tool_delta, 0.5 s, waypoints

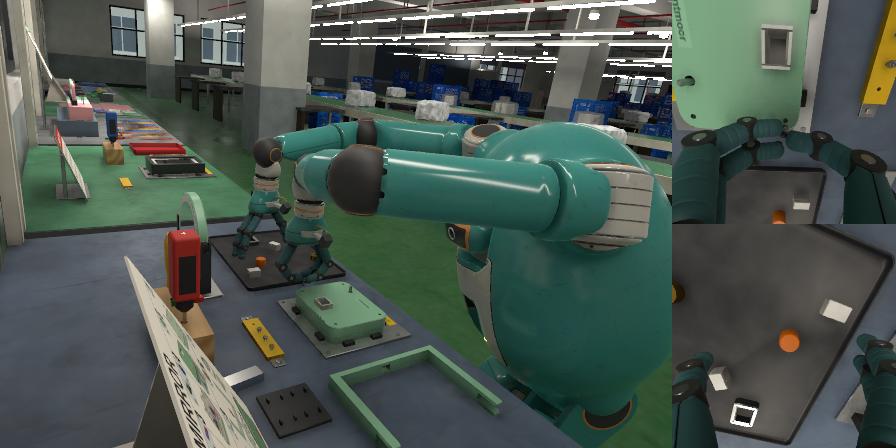R -143 427 1070, 0 100 0, -62 0 -79, 126, tips 0 -81 142, 12 79 143, -12 79 143. L -31 421 871, -1 100 0, -86 -1 -50, 1, tips 0 10 129, 12 -9 130, -12 -7 129. Base. Camera 483, 3 31 95, 100 -9 0

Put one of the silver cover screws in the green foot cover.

R497501502500499499500t500500500i500500500m500500500 L500498504500500500499t500498499i500502499m500500500
